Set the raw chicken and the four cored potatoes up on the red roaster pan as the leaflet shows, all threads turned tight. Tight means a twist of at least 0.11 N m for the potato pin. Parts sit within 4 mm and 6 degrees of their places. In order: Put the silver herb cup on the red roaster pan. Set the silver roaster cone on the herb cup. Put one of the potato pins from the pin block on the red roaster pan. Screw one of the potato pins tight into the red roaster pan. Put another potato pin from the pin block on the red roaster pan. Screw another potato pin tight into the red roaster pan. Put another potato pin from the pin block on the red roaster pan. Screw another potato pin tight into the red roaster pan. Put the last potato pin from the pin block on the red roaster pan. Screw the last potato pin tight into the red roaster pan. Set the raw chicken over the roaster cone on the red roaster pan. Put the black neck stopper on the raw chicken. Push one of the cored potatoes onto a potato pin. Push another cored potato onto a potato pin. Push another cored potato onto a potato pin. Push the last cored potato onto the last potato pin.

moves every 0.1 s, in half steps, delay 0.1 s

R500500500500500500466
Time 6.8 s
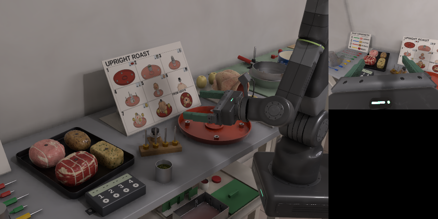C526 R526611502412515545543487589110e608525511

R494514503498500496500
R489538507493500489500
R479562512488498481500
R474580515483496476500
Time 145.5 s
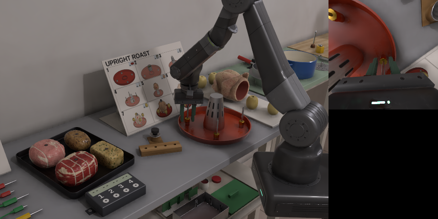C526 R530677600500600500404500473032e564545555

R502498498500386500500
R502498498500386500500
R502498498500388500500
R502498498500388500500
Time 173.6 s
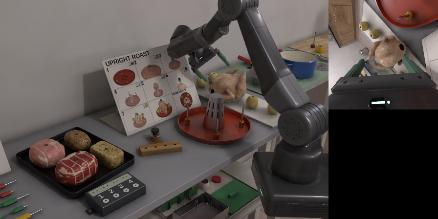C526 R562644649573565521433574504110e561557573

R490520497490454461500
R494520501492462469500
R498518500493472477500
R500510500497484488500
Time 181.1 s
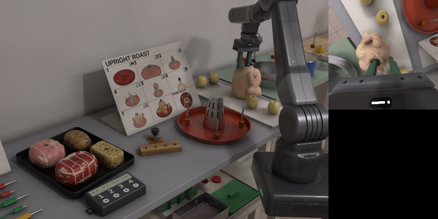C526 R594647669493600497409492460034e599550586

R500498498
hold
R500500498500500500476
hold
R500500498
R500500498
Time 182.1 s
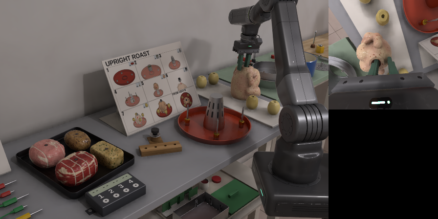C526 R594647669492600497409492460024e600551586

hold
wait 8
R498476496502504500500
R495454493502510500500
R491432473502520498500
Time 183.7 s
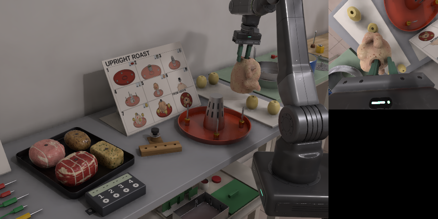C526 R590631656491600499401491485024e601539570

R480440430500532498500
R480440430500534498500
R478442428500534498500
R472446427500534498500
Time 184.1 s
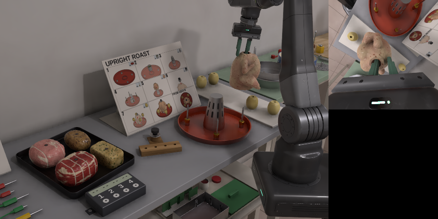C526 R585620641491600500401491511024e602532554

R465452425502534498500
R457458426502534498500
R454462429500534498500
R448470431498532500500
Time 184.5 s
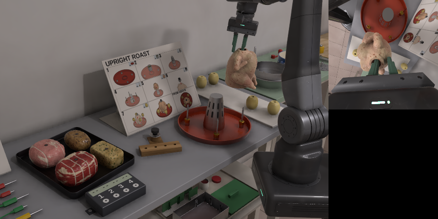C526 R576613626492600503407492537024e604527538

R444476432500532500500
R440480432500532498500
R438482435498532498500
R441484438498532498500
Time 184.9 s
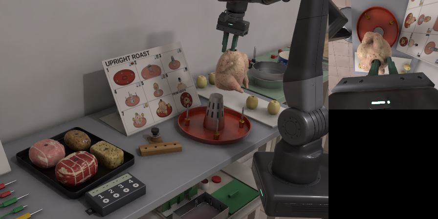C526 R563610612493600504419491558024e606526529

R445486442500528498500
R459492454500522498500
R477498472498516500500
R491496489498508500500
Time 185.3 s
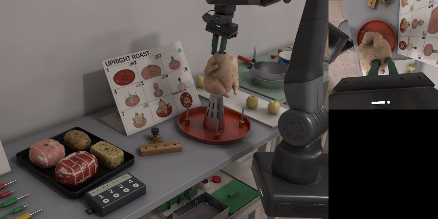C526 R554610603493600506431491572024e607525525

hold
R502492496
hold
hold
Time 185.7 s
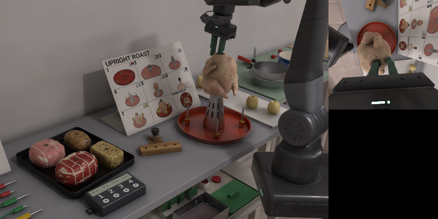C526 R554610603493600506432491572023e607525525

hold
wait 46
R502512498
R502534496498500496500
R504548496
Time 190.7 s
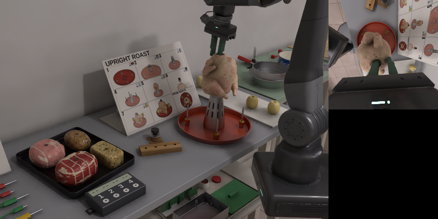C526 R554613603493600506432491572023e606525526

R502548496
R502550496
R503548494
R503546494
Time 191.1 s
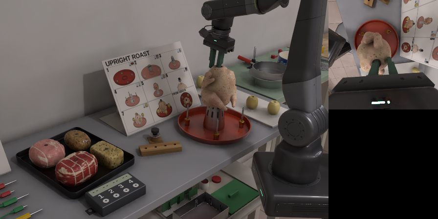C526 R554625603494600506431491572023e602526530

R502546496
R502542498
R504536496
R502522496
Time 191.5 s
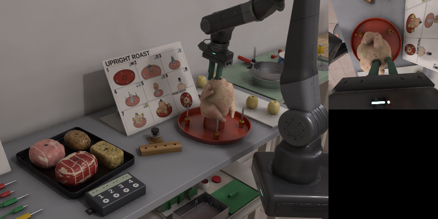C526 R554637603494600506431491572023e598527534

R502512496
R502506498
R504506496
R504502496
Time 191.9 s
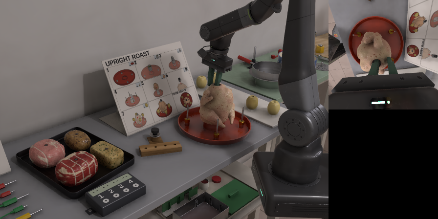C526 R554641603494600506431492572023e597528535

hold
hold
hold
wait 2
R500500498500500500500
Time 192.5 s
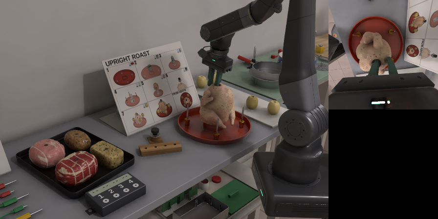C526 R554641603493600506431491572023e597528535

hold
hold
hold
R500500498500500500500
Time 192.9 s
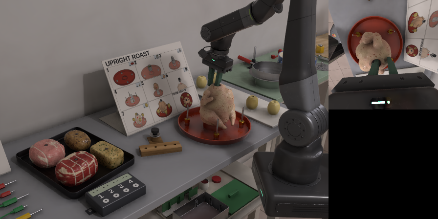C526 R554641603493599507431490572024e597527535

hold
hold
hold
R500500498498500498510
R500500498498500498504
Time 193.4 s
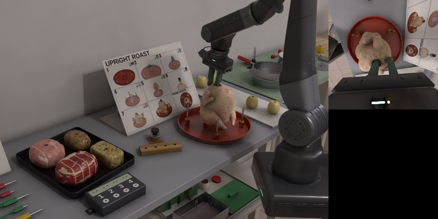C526 R554641603493599508432489572024e597527535

hold
R502484498494500497500
R504462498493500495500
R504450498
R502450496
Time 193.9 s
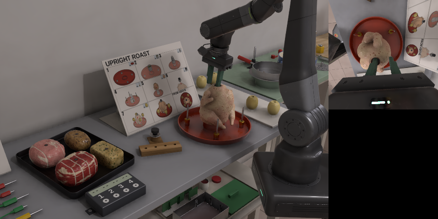C526 R554636603495600505431492572034e599527533

R500464496
R500484498
hold
hold
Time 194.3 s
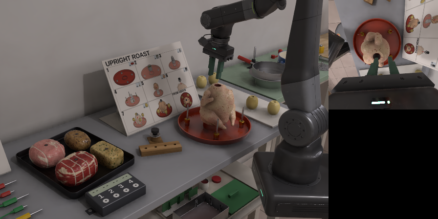C526 R554630602495600505431493572028e601526531

hold
hold
R479496476497510508525
R454494453492520519500
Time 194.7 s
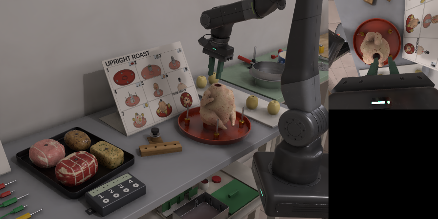C526 R554630602494600505432493573028e601526531

R434494433489528527500
R423498424486534534500
R421512422486536536500
R423526426486536536500
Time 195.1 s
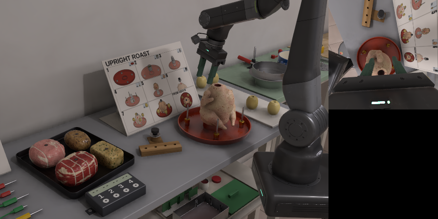C526 R539630588474597500452487587053e604525525

R426544432484538538500
R428556436484538538500
R429566446484538538500
R433568455486536536500
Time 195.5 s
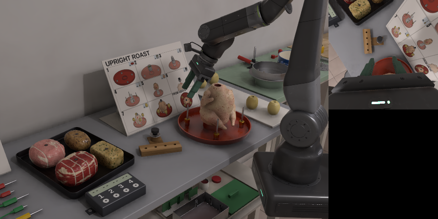C526 R523640574450586500481488597053e600526526

R441560473487532532500
R448550486489526527500
R453544493491522523500
R458536499492520519500
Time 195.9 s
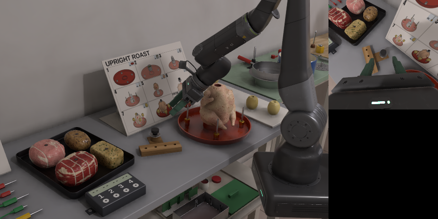C526 R510652569433574506505496600053e587530534

R464528504494516517500
R481514506497510510500
R494504503
hold
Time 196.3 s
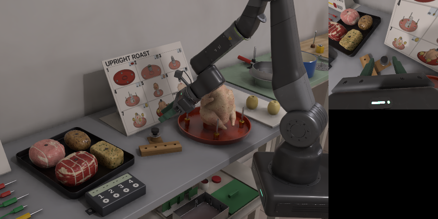C526 R504657569427568511515500599053e581532540

hold
hold
hold
R502500500
hold
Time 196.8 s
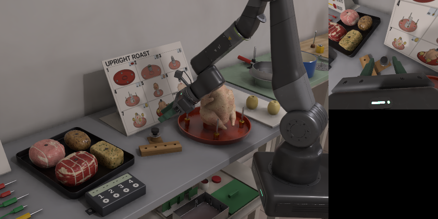C526 R504657569427568511515500599053e581532540

hold
R500502500
R492518501
R484538502
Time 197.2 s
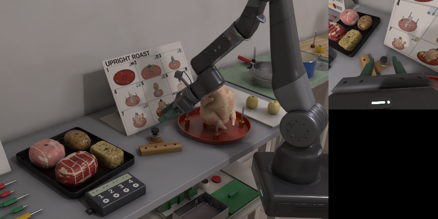C526 R503659570427567511515500599053e579533542

R476554503
R474558505
R478550504
R486538502
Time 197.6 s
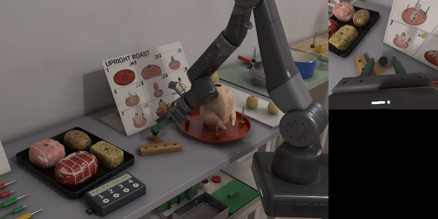C526 R498671571427568511515500599053e568541552

R494520499
hold
hold
R502498498
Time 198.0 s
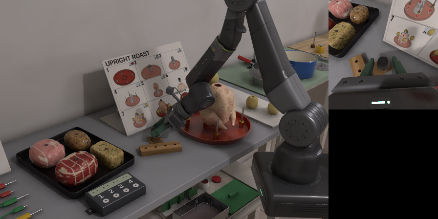C526 R497674571427568511515500599053e566543554

hold
R502498498500500500470
R502498498
hold
hold
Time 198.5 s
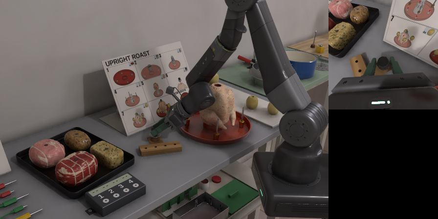C526 R497673571427568511515500599029e566543554

hold
hold
R502486498
R502462498
R506432499500502500500
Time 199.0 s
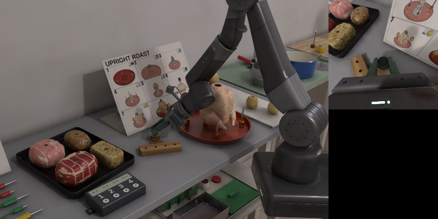C526 R497670571427568511515500599029e568541551

R515408504500508500500
R530400515502514500500
R549406527502516500500
R564416533500516500500
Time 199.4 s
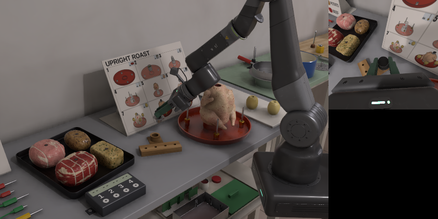C526 R503651574428567516522500598029e585530535

R575422536500516500500
R579426537502516500500
R581430539502516500500
R583438541500516500500
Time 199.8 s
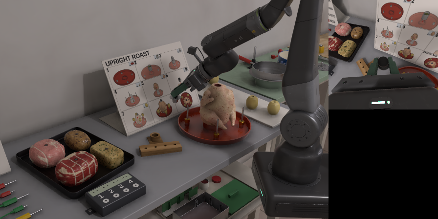C526 R519634582430567524533500595029e605525523

R590450544500516498500
R596462547500516498500
R600472547500516498500
R598482547500514500500
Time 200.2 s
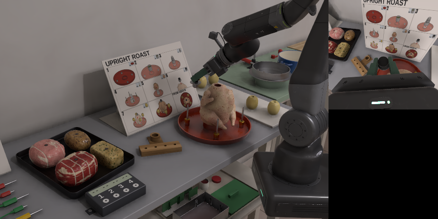C526 R539625591433567531543501590029e618525513

R592488544502514500500
R575496538502512498500
R551510524500510498500
R526514513
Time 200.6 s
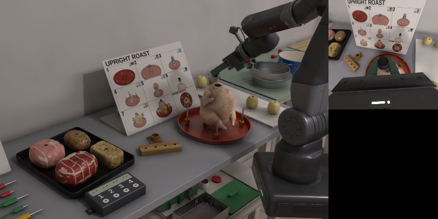C526 R555624599436567537551500586029e619525510

R511508505
R502502500
hold
hold
hold
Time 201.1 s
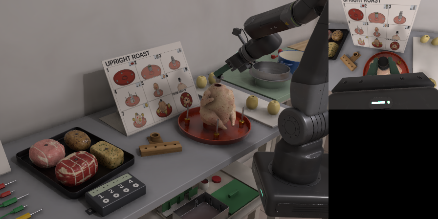C526 R556626600437568538551500586029e618525510

hold
R498500498
hold
hold
R500500500
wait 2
R500508498
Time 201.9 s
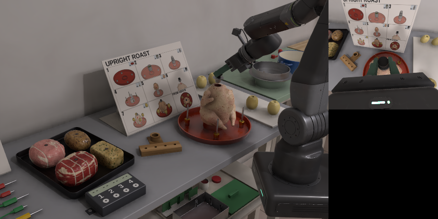C526 R556626600437568538551500586029e618525511

R500518498
R500520500500502500500
R500518500
R500516498
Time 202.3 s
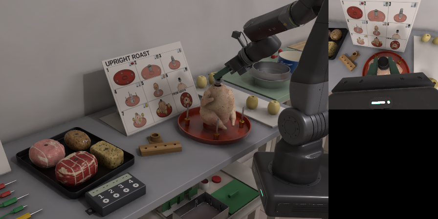C526 R556629600437568538552500586029e616525513

R500516498
R500516498
R500514498
R500508498
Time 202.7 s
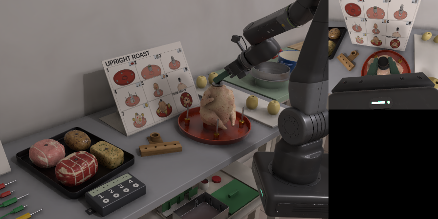C526 R556633600437568538552500585029e615525516

hold
hold
R500500498
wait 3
R500500500500500500540
R500500500500500500540
